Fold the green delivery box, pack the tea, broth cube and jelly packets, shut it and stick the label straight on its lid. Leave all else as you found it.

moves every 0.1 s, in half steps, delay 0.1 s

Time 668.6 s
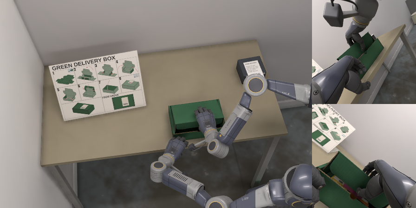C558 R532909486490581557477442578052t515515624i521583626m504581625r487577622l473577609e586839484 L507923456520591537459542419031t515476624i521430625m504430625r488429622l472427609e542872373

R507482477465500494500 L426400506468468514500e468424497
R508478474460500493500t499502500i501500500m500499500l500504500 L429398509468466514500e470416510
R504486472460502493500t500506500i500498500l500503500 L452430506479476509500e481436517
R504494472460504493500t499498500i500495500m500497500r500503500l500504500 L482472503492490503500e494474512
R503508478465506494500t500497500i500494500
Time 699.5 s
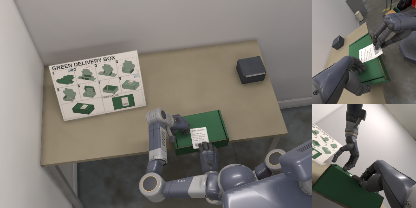C558 R533913455489547588494412547000t515541624i521551626m504552625r487550622l472549610e607876416 L507913471491600499409492459045t515484624i521423625m504423625r488423622l472421609e483860387

hold
hold
R502490503498500501500e497488510 Lm501501500
R502478506497500500500
R502474506496500501500
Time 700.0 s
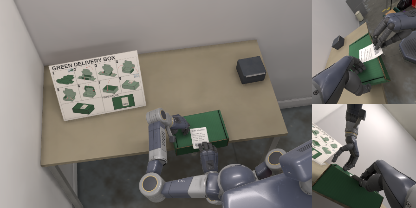C558 R533913455488547587494412547000t515541625i522551626m504552625r488550622l472549610e607876417 L507913471491600499409492459046t515484624i521423625m504423625r488423622l472421609e483860387

R502474503496500501500 Li500499501
R503482500
R502492499 L500502497
Li500498500
hold
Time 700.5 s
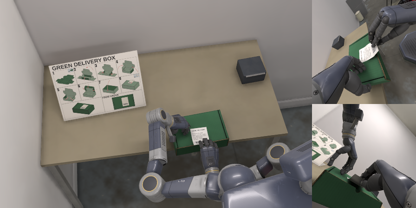C558 R533908457488550586494413550000t515541624i522551626m504552625r488548621l472549610e608873422 L507913471492600499409492459045t515484624i521424626m504423625r488423622l472421609e483860387

hold
hold
R501500514500498500500 L506484505
R500500530500494500500 L514468515
R502500536500492500500 L524470532i500501500
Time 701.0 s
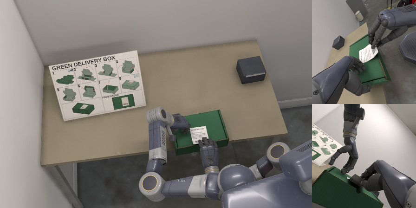C558 R533908459488550586493413549000t515541624i522551626m504552625r488548621l472549610e608873422 L508911472491600499409492459046t515484624i521422626m504423625r488423622l472421609e483859388

R503500533500492500500 L531484544e506484551
R503500530500494500500 L537494545
R503502530500496500500 L540498540
R503504523500496500500 L549504531
R503506518 L550508522
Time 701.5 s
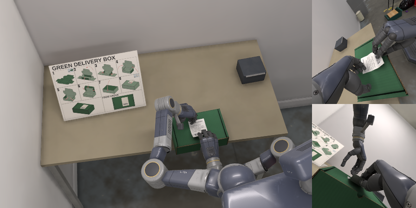C558 R533909469482550585490413549000t515541624i522551626m504552625r488548621l472549610e613872428 L519909484491600499409491459045t515484624i521423626m504423625r488423622l472421609e485857401

L533506510
R503500500
L502498496
hold
L502500499
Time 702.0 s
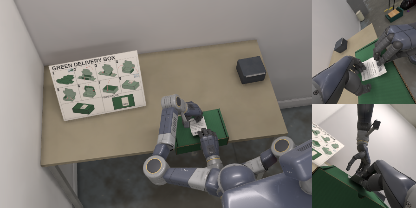C558 R533910470482550585489413549000t515541624i522551626m504552625r488548621l472549610e613872428 L523910485491600499409491459045t515484624i521423626m504423625r488423622l472421609e486858403

L501508502
L502516503500498500500e502500506
L501520502e502504503
L502516499
L502512499
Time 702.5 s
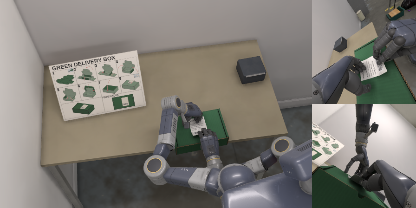C558 R533910470482550585489413549000t515541624i522552626m504552625r488548621l472549610e613872428 L523913486492600499410492458044t515484624i521424625m504424625r488423622l472421609e487858404

hold
hold
Rt501510496i499493497m500497499 Li500497500m499499500
Rt500504499i500498499m500499500
Rt500499500i500501500m500501500r500501500l500501500 Li500496501m499498501
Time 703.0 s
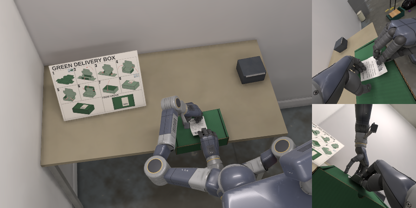C558 R533910470482550585489413549000t515541624i522552626m504552626r488548621l472549610e613872428 L523913486492600499410493458044t515484624i521425625m504424625r488423622l472421609e487859404

Rt500498500i500502500m500502500r500503500l500503500
Rt500497500i500503500m500504500r500504500l500504500 Lm500498501
Rt500495500i500504500m500505500r500505500l500505500 Li500495501
Rt500487500i500513500m500511500r500510500l500514500 Lm500498501
Rt500486500i499511500
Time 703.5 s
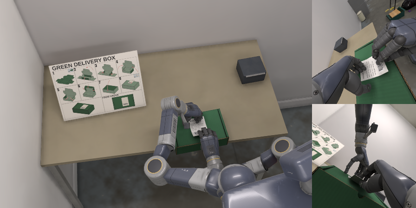C558 R533910470482550585489413549010t515534625i522558626m504559625r488555621l472557610e613872428 L523913486492600499410493458044t515484624i521425625m504424625r488423622l472421609e487859404

Rt500488499r500510501l500507500 Li500495501
Rt499493499i500502500r500507501l500505500 Li500494501m500497501
hold
R501498494500498500500
R501498492t499498500
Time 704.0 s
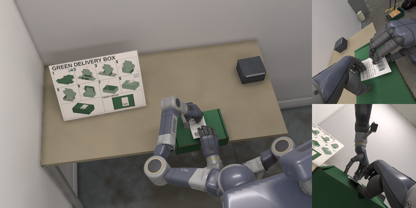C558 R533910470482550585489413549027t516524624i521566626m504565625r488565622l472568610e613872428 L523913486492600499410493458045t515484624i521424625m504423625r488423622l472421609e487859404

R503496490t499499500 Li500494501
R503496490t499500500 Li500493501
R503496490t499501501
Rt499502501
Rt499502500 Li499492500
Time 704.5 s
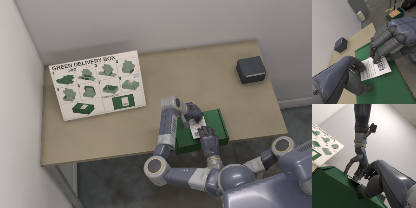C558 R533909469482550585489413549026t515524624i521566626m504565625r488565622l472568610e614872428 L523913486493600499410493458045t515484624i522424626m504423625r488423622l472421609e487859404

Rt500503500
R502498499t500503500
R502494493
R503488485t500501500
R506488478
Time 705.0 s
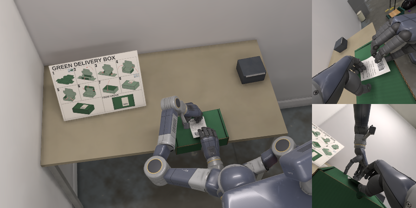C558 R533908467482550585489413549023t515528625i521566626m504565625r488565622l472568610e614872429 L523913486492600499410493458045t515484624i521423625m504423625r488423622l472421609e487859404

R508490471e494494499
R510494460
R509496453 Li499494501
R507498470
hold
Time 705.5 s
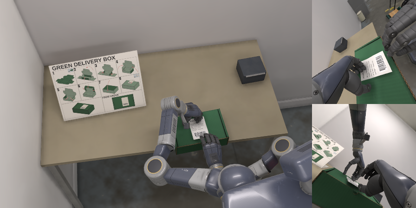C558 R535906458481550585489413549023t515528625i521566626m504565625r488565622l472568610e613872428 L523913486492600500410493458046t515484624i521423625m504423625r488423622l472421609e487859404

R503500500 Li500494501
hold
R502500499 L500508497
R503504490490502497500 L503498490
R504508482480502497500 L505488481
R504508479476502495500 L509486463m500500499
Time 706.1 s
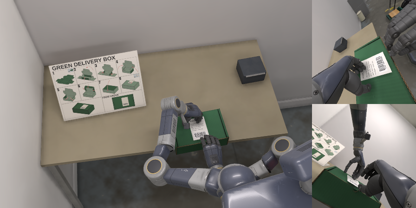C558 R535908456483555582488416553023t515528625i521566626m504565625r488565622l472568610e614872428 L523912485492600499410492458049t515484624i521419626m504421626r488423622l472421609e487859403

R506508478476502495500 L511492451i500503499m500502499
R505508476476502495500 L511504461i500505499
R504512479478502494500e500496503 L505512481i500505499
R505522486485502497500 L502516493
R504532495489502499500 L502516496e500502500
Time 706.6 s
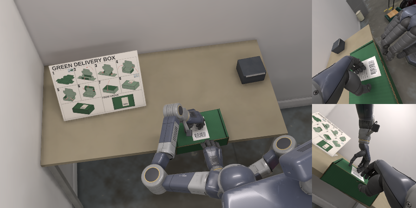C558 R536911451487572569486430570023t515528625i521566626m504565625r488565622l472568610e615872429 L524913477491600499410492458046t515484624i521423625m504423625r488423622l472421609e485860396

R502540499494500499500
R500544503 L499512496
R499542511 Li501499501
R498538517 Lm500499501
R500522513 L499512496498502504500
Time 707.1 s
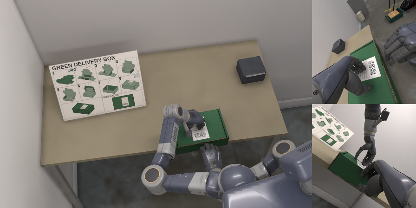C558 R536923452488574566486433573023t515528625i521566626m504565625r488565622l472568610e615876426 L525913477492600500410493457045t515484624i520424625m504424625r488423622l472421609e485860395

R501506504
Li501498501
Lm500498501
hold
Li502498501
R500498503 L500504497
R499498508 L500488497
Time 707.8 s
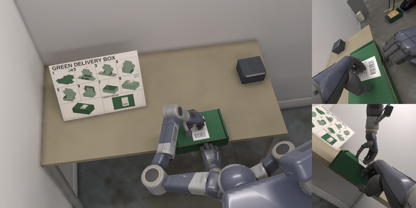C558 R536925453488574566486433573023t515528625i521566626m504565625r488565622l472568610e615877425 L525913477492600500410493458045t515484624i521423625m504423626r488423622l472421609e484860395

R499498516 L500478500m500499500
R497498522e499490506 L501476504i499500500m500500499
R496498528e496488505 L501484504i499501499m500501499
R497498532 L500494507
R496500534 L499498508
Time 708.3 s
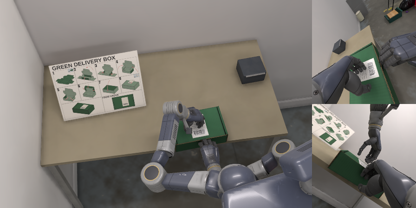C558 R534925460488574566486433573022t515528625i521566626m504564625r488565622l472568610e615875426 L524909478491600499410491458046t515484624i521423625m504423625r488423622l472421609e484858397

R494500535m500502501 L500498507
R494498532m501503501 L500496507
R496498534 L500496507
R497498525 L501498504
R500498510 L501498502
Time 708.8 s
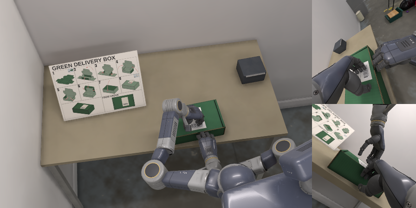C558 R533925469488574566486433573022t515528625i521566626m505565625r488565622l472568610e614874427 L524909480491600499410491458046t515484624i521423625m504423625r488423622l472421609e485857399

Rm500503500
Rm499503500
hold
hold
L500510503500498500500
Rm500500501 L499520508500496500500
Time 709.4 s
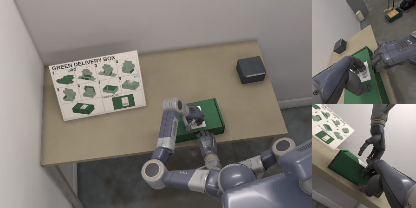C558 R533925469488574566486433573023t515528625i521566626m504567625r488565622l472568610e614874427 L523910481491600499410491458046t515484624i521423625m504423625r488423622l472421609e485858399

L500522507
L501520502500498500500
L502516499e502504499
L500512497
Rm500499500 L500512497
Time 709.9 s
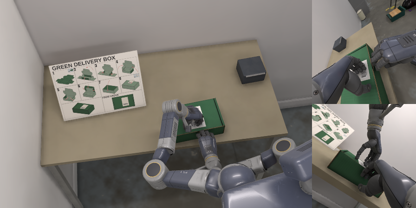C558 R533925469488574566486433573023t515528625i521566626m504566626r488565622l472568610e614874427 L523913482491600499411492456045t515484624i521424625m504424625r488423622l472421609e486860400

Rm500499499 L499512498i499499501m500499501
Li499498501
L497512502
L496512511i499497501m500498501
L495510519
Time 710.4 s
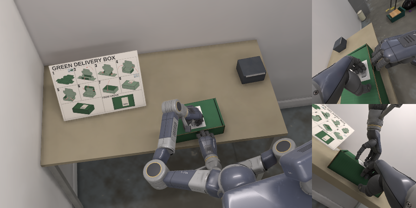C558 R533925469488574566486433573023t515528625i521566626m504565625r488565622l472568610e614874427 L523913483492600499410493456043t515484624i521426625m504425625r488423622l472421609e486860401

L493510523i499496501m500497501
L493510523i499495501
L494510515i499494501m499496501
hold
L497510502i499493501
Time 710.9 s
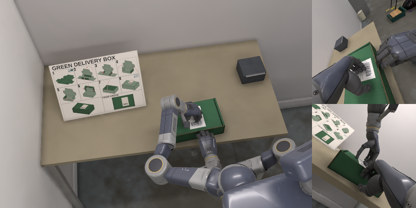C558 R533925469488574566486433573023t515528625i521566626m504565625r488565622l472568610e614874427 L522913488492600499410493457044t515484624i521425625m504424625r488423622l472421609e488859405

hold
R502498499 L500512503i499494501
R504494489500498500500 L495510514m500498501
R505490481 L492510526
R507488477500498500500 L490510533
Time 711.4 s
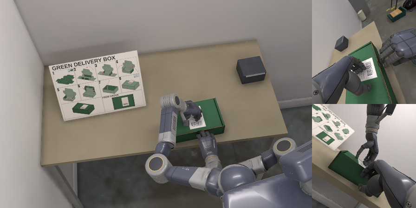C558 R533924467487574566485433573023t515528625i521566626m504565625r488565622l472568610e615874428 L522913490492600499410493457046t515484624i521423626m504422626r488423622l472421609e488859406

R506486478 L491510534e513492530
R505482481 L491510534m500499501e513490530
R504478482 L490510533e516492531
R505476484 L492510532e517496529
R505476484 L493510530i499497500e517496529
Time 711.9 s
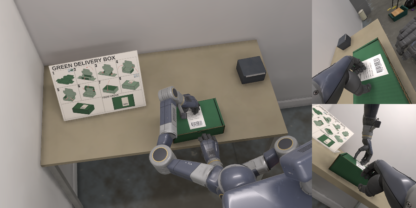C558 R534919462486574566485433572023t515528625i521566626m504565625r488565622l472568610e616874429 L520913499493600499410493457046t515484624i521422626m504423626r488423622l472421609e492857415

R505476484 L494510522501500504500
R503478485e498486507 L494510512m499499500
R503486490 Li499498500
hold
hold
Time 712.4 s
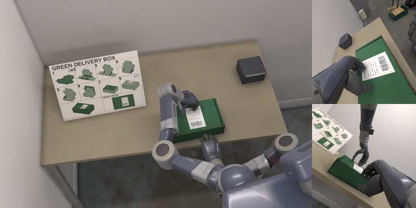C558 R535914458487574566485433572023t515528625i521566626m504565625r488565622l472568610e616871431 L519913503492600499410493457046t515484624i521421625m504423625r488423622l472421609e494856419

Li499500500m500499500
R506498501497498500500t500497500i500503499m500504500r500504500l500504500 L497506500t500505500i499495500m500494500r500495500l500495500
R530490510488490494500t500488500i500512499m500512500r500511500l500512500 L497480500t500513500i499485500m500483500r500487500l500487499
R556480517480482490500t500480500i500519500m500518500r500515500l499519500 L495454494500496503500t500515500i499479499m500478499r500485500l500486498
R569474521474478489500t500476500i500523500m500523500r500519500l500519498 L478446469503486498500i500489499m501488499
R571472516473478488500r500516500l501512498e601472556 L454456440507474492500i501499500m501499500e452496414
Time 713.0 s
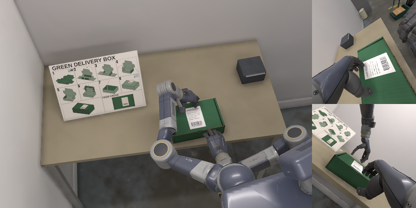C558 R545911462484583553472445579061t515509625i521585626m504584625r488582622l472588610e632869442 L516906501492600499412493453080t514498624i520403625m504403625r488407622l472406607e491854415

R567472515473478488500r500512499l501506498e601466546 L432472418510464487500i501504501e451512384
R565476516473478488500l500504499e602468535 L422488408512458486500e463528367
R567476519473478488500e601468526 L421496404511458484500e481536363
R569476521473478488500e597464519 L423496406511458484500e497536368
R569476521473478488500e591462511 L421496407512456486500e512536375
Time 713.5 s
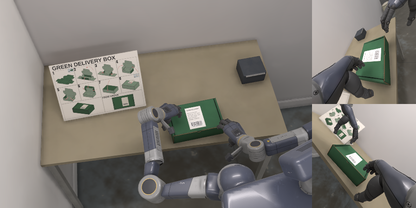C558 R561905465486595529452467581078t515500625i521593625m504593625r488594621l472594607e655862450 L498902479503600508433508426078t514500624i521407626m504406625r488407622l472405607e482859385

R562476518476480488500e581462504 L426496410510460487500e522532390
R537484509485488494500e546474500 L456496443504476492500
R514496502 L485498481500492497500
hold
hold
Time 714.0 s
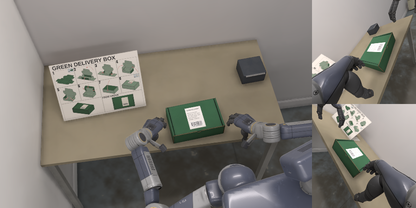C558 R572902468489598514441482579078t515500625i521593625m504593625r488594621l472594608e672854451 L485901465508598516454518413078t514500624i521407626m504406625r488407622l472405607e486865362

hold
hold
R502498496 L504498495
R502498496
L503498498
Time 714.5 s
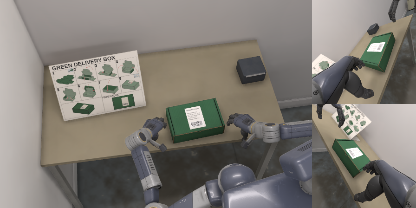C558 R572902468489598514441482579078t515500625i521593625m504593625r488594621l472594608e672854451 L485901465508598515454517413078t514500624i521407626m504406625r488407622l472405607e486865362

hold
hold
hold
hold
hold
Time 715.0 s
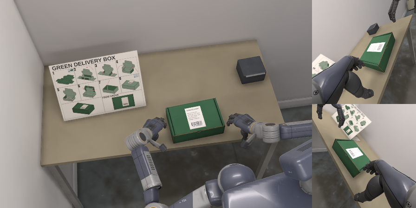C558 R572902468490598514441482579078t515500625i521593625m504593625r488594621l472594608e672854451 L485901465508598515454517413078t514500624i521407626m504406625r488407622l472405607e486865362

hold
hold
hold
hold
hold
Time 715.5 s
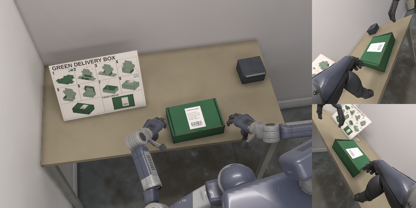C558 R572902468490598514441482579078t515500625i521593625m504593625r488594621l472594608e672854451 L485901465508598515454517413078t514500624i521407626m504406625r488407622l472405607e486865362

done
